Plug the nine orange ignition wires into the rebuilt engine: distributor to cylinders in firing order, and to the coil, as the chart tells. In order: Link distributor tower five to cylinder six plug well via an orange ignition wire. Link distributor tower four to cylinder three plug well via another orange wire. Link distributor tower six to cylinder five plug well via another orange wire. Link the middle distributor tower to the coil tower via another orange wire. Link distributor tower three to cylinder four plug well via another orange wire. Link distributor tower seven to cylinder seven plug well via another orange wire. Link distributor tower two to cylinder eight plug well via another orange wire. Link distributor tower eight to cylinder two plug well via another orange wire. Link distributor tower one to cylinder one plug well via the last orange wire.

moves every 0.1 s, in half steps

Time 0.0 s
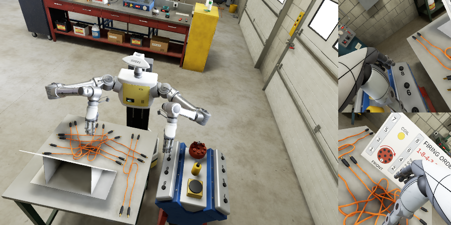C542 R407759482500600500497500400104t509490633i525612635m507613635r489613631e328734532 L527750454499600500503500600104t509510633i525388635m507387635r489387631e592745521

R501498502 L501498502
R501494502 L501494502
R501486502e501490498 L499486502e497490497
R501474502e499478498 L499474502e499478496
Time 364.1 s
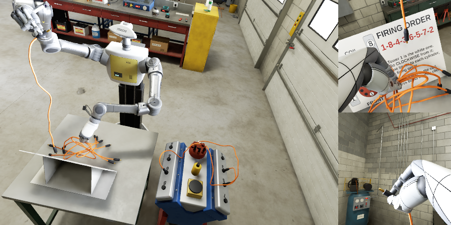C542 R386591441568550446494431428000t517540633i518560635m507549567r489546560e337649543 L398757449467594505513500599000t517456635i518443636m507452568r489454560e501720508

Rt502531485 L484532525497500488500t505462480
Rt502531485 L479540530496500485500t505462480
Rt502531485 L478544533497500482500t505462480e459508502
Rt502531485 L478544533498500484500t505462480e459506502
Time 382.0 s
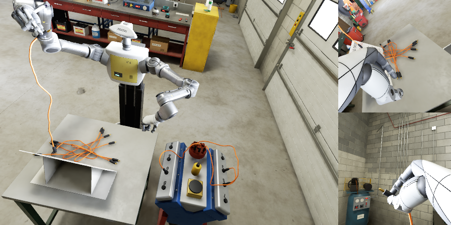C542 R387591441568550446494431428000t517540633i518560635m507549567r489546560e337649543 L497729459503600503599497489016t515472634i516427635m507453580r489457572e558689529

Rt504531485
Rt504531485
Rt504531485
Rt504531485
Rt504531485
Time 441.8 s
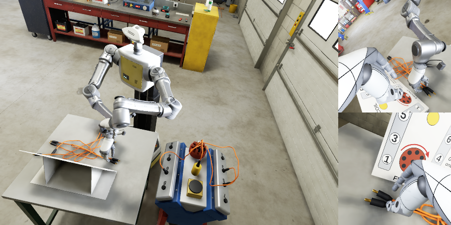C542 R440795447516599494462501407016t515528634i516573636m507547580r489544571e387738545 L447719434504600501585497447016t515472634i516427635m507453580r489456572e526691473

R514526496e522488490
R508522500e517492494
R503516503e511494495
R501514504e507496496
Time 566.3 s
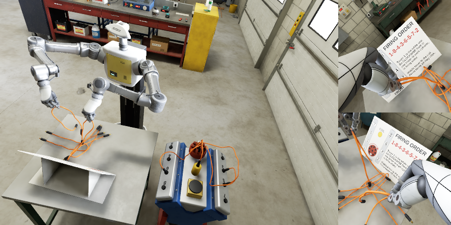C542 R350733490527595516515512402000t517543634i518553635m507548567r489547560e288680586 L409727465500600500537500593000t517456634i518445636m507452568r489453561e506699493

R494542446494512510500t505537481 Lt505464481
R495546448494512510500t505537481 Lt505464481
R494550452494512510500t505537481 Lt505464481
R494550454494512508500t505537481 Lt505464481
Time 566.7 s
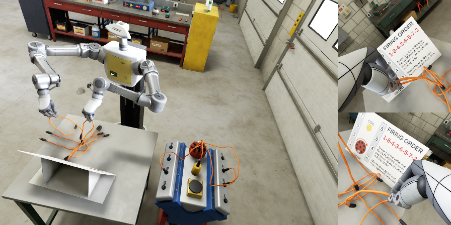C542 R348743479522597511506510401000t517543634i518553635m507548567r489547560e292685578 L410727465500600500537500593000t517456634i518445636m507452568r489453561e506699493

R495554458492512508500t505537481 Lt505464481
R496558462492512508500t505537481 Lt505464481
R497560464494512508500t505537481 Lt505464481
R496556468494510508500t505537481e517536471 Lt505464481
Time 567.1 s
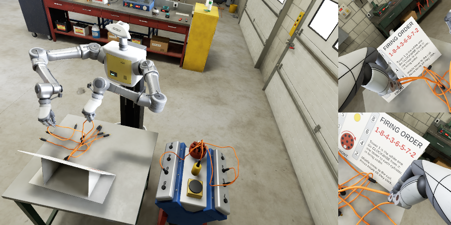C542 R347755470517598506498507400000t517543634i518553635m507548567r489547560e295693571 L410727465500600500537500593000t517456634i518445636m507452568r489453561e506699493

R497532482495506505500t505537481 Lt505464481
R501510496t505537481 Lt505464481
Rt505537481 Lt505464481
Rt505537481 Lt505464481
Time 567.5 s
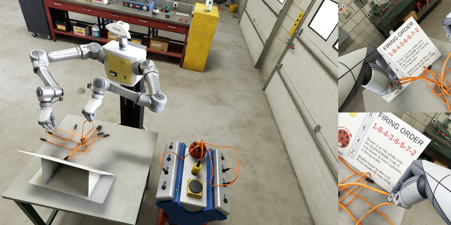C542 R347758468516599504496505400000t517543634i518553635m507548567r489547560e297695569 L410727465500600500537500593000t517456634i518445636m507452568r489453561e506699493

Rt505537481 Lt505464481
Rt505537481 Lt505464481
R499498502t505537481 Lt505464481
R499498502t505537481 Lt505464481
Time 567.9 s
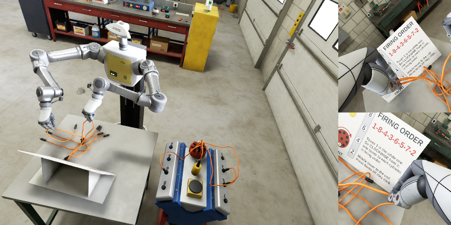C542 R347758468516599504496505400000t517543634i518553635m507548567r489547560e296695570 L410727465500600500537500593000t517456634i518445636m507452568r489453561e506699493

Rt505537481 Lt505464481
Rt505537481 Lt505464481
Rt505537481 Lt505464481
Rt505537481 Lt505464481
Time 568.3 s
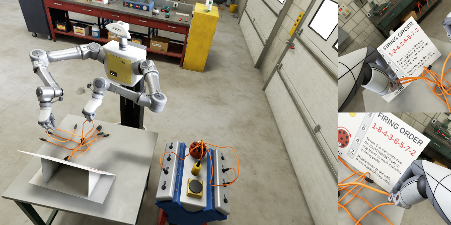C542 R347758468516599504496505400000t517543634i518553635m507548567r489547560e296695570 L410727465500600500537500593000t517456634i518445636m507452568r489453561e506699493

Rt505537481 Lt505464481
R500518492499504502500t505537481 Lt505464481
R499542482497508505500t505537481 Lt505464481
R500560475495508505500t505537481 Lt505464481
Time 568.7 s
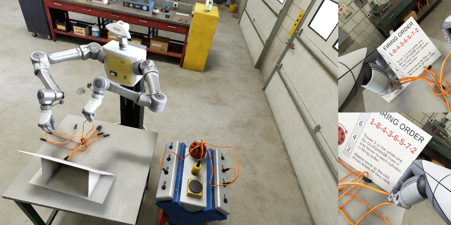C542 R347764465514599503492504400000t517543634i518553635m507548567r489547560e298698568 L410727465500600500537500593000t517456634i518445636m507452568r489453561e506699493

R498562478495508505500t505537481 Lt505464481
R499560482497506505500t505537481 Lt505464481
R498560486497506503500t505537481 Lt505464481
R499558488497504503500t505537481e517542487 Lt505464481
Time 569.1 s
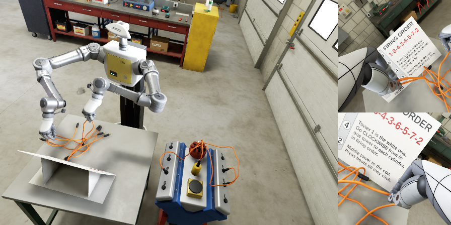C542 R346777461512599500488502401000t517543634i518553635m507548567r489547560e301708564 L410727465500600500537500593000t517456634i518445636m507452568r489453561e506699493

R499558490497504503500t505537481e519540485 Lt505464481
R500554492t505537481e518542489 Lt505464481
R500550494t505537481e518538489 Lt505464481
R501544496t505537481e516532492 Lt505464481
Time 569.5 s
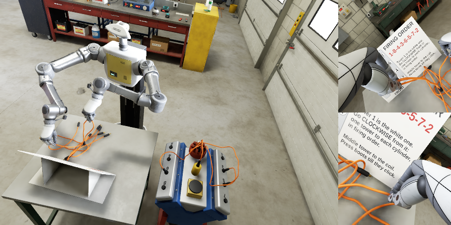C542 R346788458511599500487501401000t517543634i518553635m507548567r489547560e304715563 L410727465500600500537500593000t517456634i518445636m507452568r489453561e506699493

R501540498t505537481e515530494 Lt505464481
R499534498t505537481e514526492 Lt505464481
R499528498t505537481e513522495 Lt505464481
R500522500t505537481e511520495 Lt505464481
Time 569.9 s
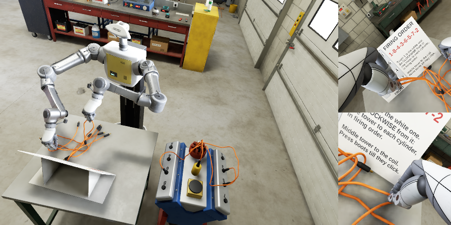C542 R345795458510599499487501401000t517543634i518553635m507548567r489547560e306720562 L410727465500600500537500593000t517456634i518445636m507452568r489453561e506699493

R502518499t505537481e511516495 Lt505464481
R502512499t505537481e511512493 Lt505464481
R502508501t505537481e509508494 Lt505464481
Rt505537481 Lt505464481
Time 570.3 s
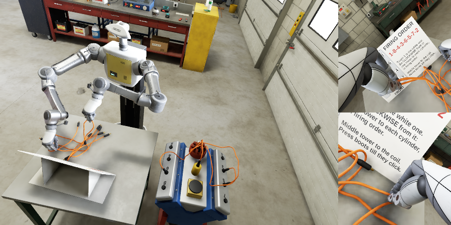C542 R346798457510599499487501401000t517543634i518553635m507548567r489547560e307722561 L410727465500600500537500593000t517456634i518445636m507452568r489453561e506699493

Rt505537481 Lt505464481
Rt505537481 Lt505464481
Rt505537481 Lt505464481
Rt505537481 Lt505464481
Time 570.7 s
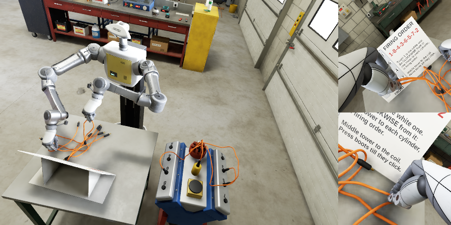C542 R346798457510599499487501401000t517543634i518553635m507548567r489547560e307722561 L410727465500600500537500593000t517456634i518445636m507452568r489453561e506699493

Rt505536482i507467480 Lt505464481
Rt502523490i504480490m500499503r500498503 Lt505464481
Rt499501498i499505500m500498508r500499505 Lt505464481
Rt498486500i498519502m500499507r500496508 Lt505464481
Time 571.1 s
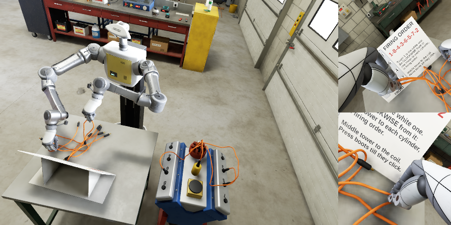C542 R346798457510599499487501401000t517541634i518556635m507547573r489545564e307722561 L410727465500600500537500593000t517456634i518445636m507452568r489453561e506699493

Rt497483500i497523501m500500507r500497508 Lt505464481
Rt497485500i498519499m500501504r500499506 Lt505464481
R501498502t499494500i500507499m500500503 Lt505464481
Ri500500499m500500503 Lt505464481
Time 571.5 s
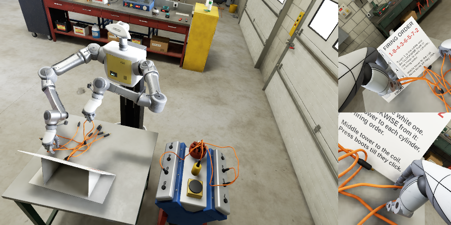C542 R346798457510599499487501401019t515526634i516576635m507547578r489544571e307722561 L410727465500600500537500593000t517456634i518445636m507452568r489453561e506699493

Rt500501500i500497500m500500503 Lt505464481
Ri500498500m500500504 Lt505464481
Rm500500502 Lt505464481
Rm499500500 Lt505464481
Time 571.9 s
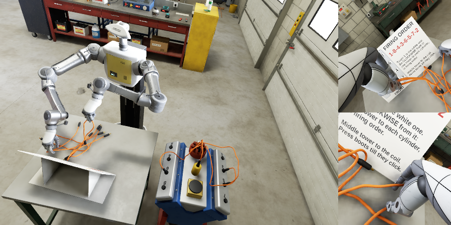C542 R346798457510599499487501401017t515527634i516575635m507547582r489544571e307722561 L410727465500600500537500593000t517456634i518445636m507452568r489453561e506699493

R501496502m500500499 Lt505464481
R500494500m500500499 Lt505464481
R499488498 Lt505464481
R501480496 Lt505464481
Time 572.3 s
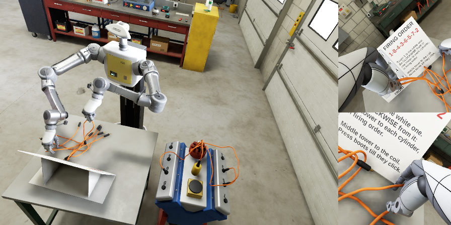C542 R345797457510599499487501401017t515527634i516574635m507547581r489544571e308722561 L410727465500600500537500593000t517456634i518445636m507452568r489453561e506699493

R500470492 Lt505464481
R499464490 Lt505464481
R497458490 Lt505464481
R498452494 Lt505464481
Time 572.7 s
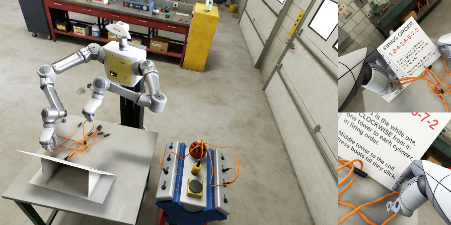C542 R345789454510599499487500401017t515527634i517574635m507547581r489544571e308718560 L410727465500600500537500593000t517456634i518445636m507452568r489453561e506699493

R501444498 Lt505464481
R502442499e497464497 Lt505464481
R502440501498496501500e495460497 Lt505464481
R507452502497488503500 Lt505464481
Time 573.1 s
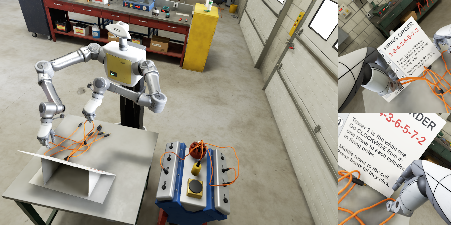C542 R345778454510599498489499401017t515527634i517574635m507547581r489544571e306711560 L410727465500600500537500593000t517456634i518445636m507452568r489453561e506699493

R512466505495480503500 Lt505464481
R515480509493472504500 Lt505464481
R519486510491466504500 Lt505464481
R519490510491462504500 Lt505464481
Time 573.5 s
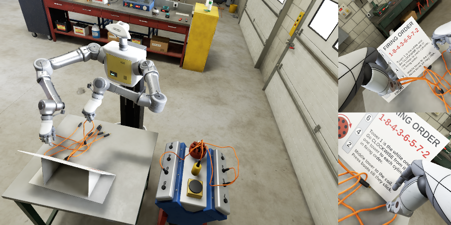C542 R348774454508600495507494400017t515527634i517574635m507547581r489544571e304707561 L410727465500600500537500593000t517456634i518445636m507452568r489453561e506699493

R519490510491462506500 Lt505464481
R520490511491462506500 Lt505464481
R521492511491464504500 Lt505464481
R519492510491464504500e504472493 Lt505464481
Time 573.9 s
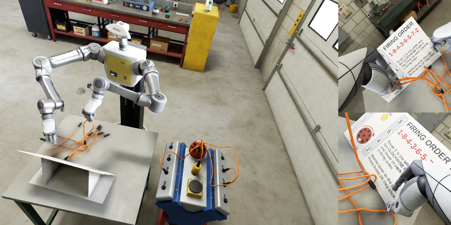C542 R352773456505599489537488408017t515527634i517574635m507547581r489544571e303704562 L410727465500600500537500593000t517456634i518445636m507452568r489453561e506699493

R519490510491464504500e507468488 Lt505464481
R520488511491464504500 Lt505464481
R521490511491462504500 Lt505464481
R521488511491462504500 Lt505464481
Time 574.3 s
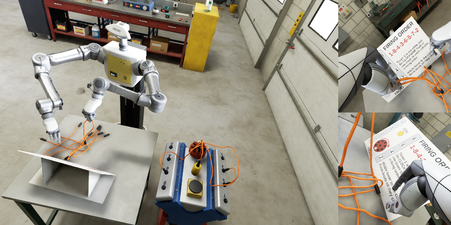C542 R356771457505598484560484422017t515527634i517574635m507547581r489544571e303698561 L410727465500600500537500593000t517456634i518445636m507452568r489453561e506700493

R521492511491464506500 Lt505464481
R520492511491464506500 Lt505464481
R517492510493468506500 Lt505464481
R513492509495476503500 Lt505464481
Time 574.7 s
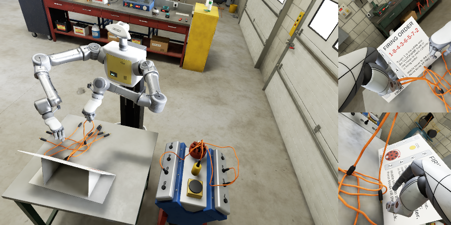C542 R360769459506598479578482439017t515527634i517574635m507547581r489544571e304698561 L410727465500600500537500593000t517456634i518445636m507452568r489453561e506700493

R510494506497484503500 Lt505464481
R505496505498490501500 Lt505464481
Lt505464481
R501498504500500500500 Lt505464481
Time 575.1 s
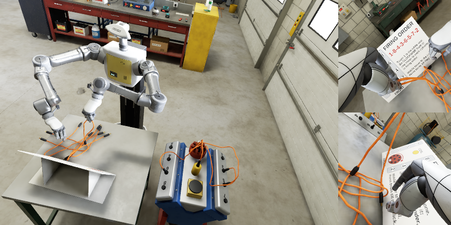C542 R361769459507597478581482445017t515527634i517574635m507547581r489544571e304700561 L410727465500600500537500593000t517456634i518445636m507452568r489453561e506700493

Lt505464481
Lt505464481
R502500501 Lt505464481
R507504502499498502500 Lt505464481
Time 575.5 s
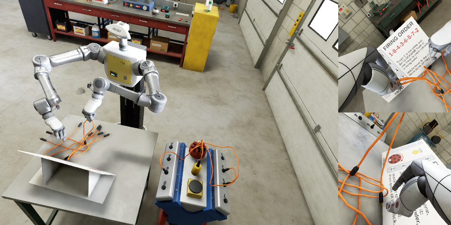C542 R361769459507597478581482444017t515527634i517574635m507547581r489544571e304700561 L410727465500600500537500593000t517456634i518445636m507452568r489453561e506700493

R515510502499492504500 Lt505464481
R526518504500486506500 Lt505464481
R536524503499482511500 Lt505464481
R540528502497480513500e531518469 Lt505464481
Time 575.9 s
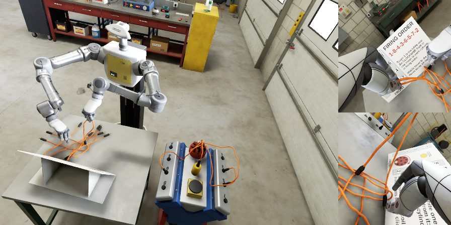C542 R366774459503597478588486454017t515527634i517574635m507547581r489544571e307703558 L410727465500600500537500593000t517456634i518445636m507452568r489453561e506700493

R542528503497478513500e533518469 Lt505464481
R542530503499478511500e536520470 Lt505464481
R542530503499480511500 Lt505464481
R537530501499482511500 Lt505464481
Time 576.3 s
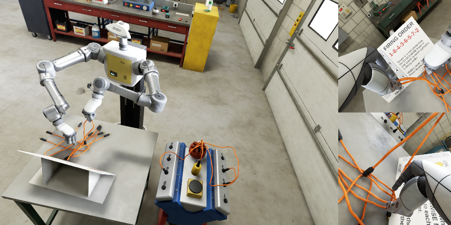C542 R375781459499597477594493467017t515527634i517574635m507547581r489544571e313705553 L410727465500600500537500593000t517456634i518445636m507452568r489453561e506699493

R531532500498486509500 Lt505464481
R519530495499492504500 Lt505464481
R511530493499496502500 Lt505464481
R504530491 Lt505464481
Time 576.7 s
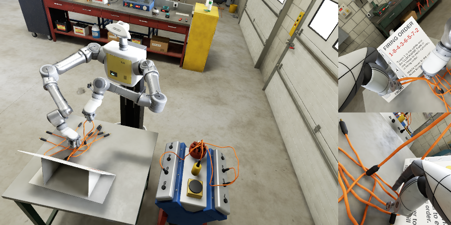C542 R378788457497597476596496473017t515527634i517574635m507547581r489544571e318710549 L410727465500600500537500593000t517456634i518445636m507452568r489453561e506699493

R502528491 Lt505464481
R502526493 Lt505464481
R500524494 Lt505464481
R501520496 Lt505464481
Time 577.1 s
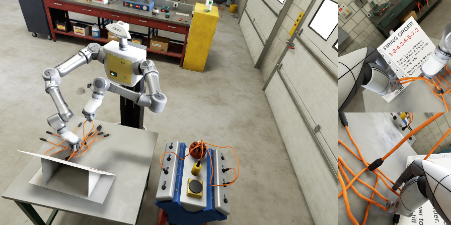C542 R378793455497597476596496473017t515527634i517574635m507547581r489544571e322715548 L410727465500600500537500593000t517456634i518445636m507452568r489453561e506699493

R499518496 Lt505464481
R499518496 Lt505464481
R499516498 Lt505464481
R499510498 Lt505464481
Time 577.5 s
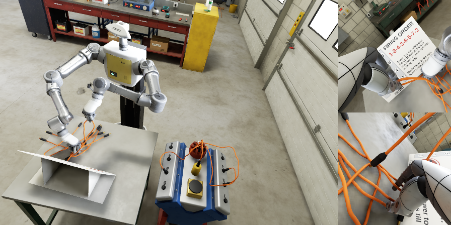C542 R378797454497597476596496473017t515527634i517574635m507547581r489544571e324719547 L410727465500600500537500593000t517456634i518445636m507452568r489453561e506699493

R500504500 Lt505464481
Lt505464481
Lt505464481
Lt505464481
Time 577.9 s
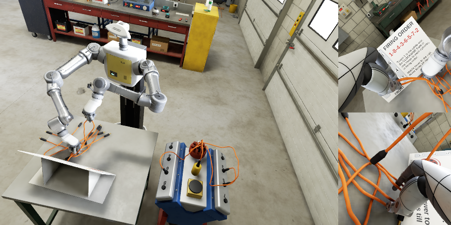C542 R378798454497597476596496473017t515527634i517574635m507547581r489544571e325720547 L410727465500600500537500593000t517456634i518445636m507452568r489453561e506699493

Lt505464481
Lt505464481
Lt505464481
R499498504 Lt505464481
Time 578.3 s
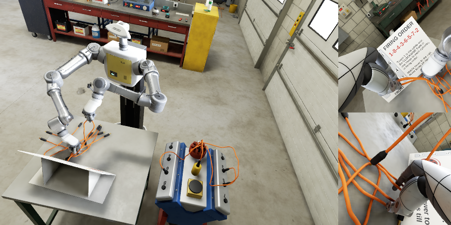C542 R378798454497597476596496473017t515527634i517574635m507547581r489544571e324719547 L410727465500600500537500593000t517456634i518445636m507452568r489453561e506699493

Lt505464481
Lt505464481
Lt505464481
Lt505464481
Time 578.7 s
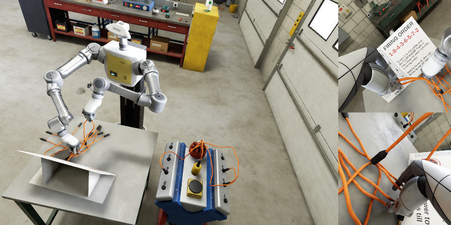C542 R378798454497597476596496473017t515527634i517574635m507547581r489544571e324720547 L410727465500600500537500593000t517456634i518445636m507452568r489453561e506699493

Lt505464481
Lt505464481
Lt505464481
Lt505464481
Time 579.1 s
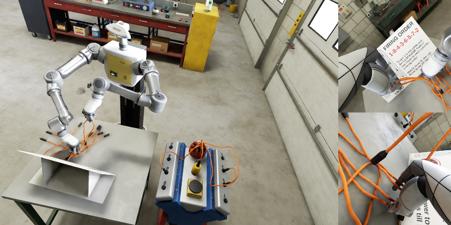C542 R378798454497597476596496473017t515527634i517574635m507547581r489544571e324720547 L410727465500600500537500593000t517456634i518445636m507452568r489453561e506699493

Lt505464481
Lt505464481
Lt505464481
Rt501502500i500498500 Lt505464481
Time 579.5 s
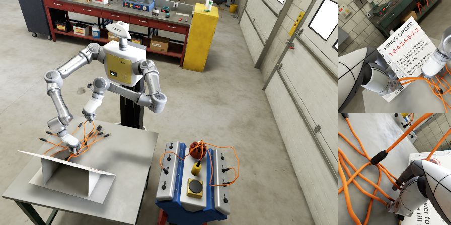C542 R378798454497597476596496473017t515527634i517574635m507547581r489544571e324720547 L410727465500600500537500593000t517456634i518445636m507452568r489453561e506699493

Rt501504500i500496500 Lt505464481
Lt505464481
Rt501504500i500496500 Lt505464481
Rt501504500i500496500 Lt505464481
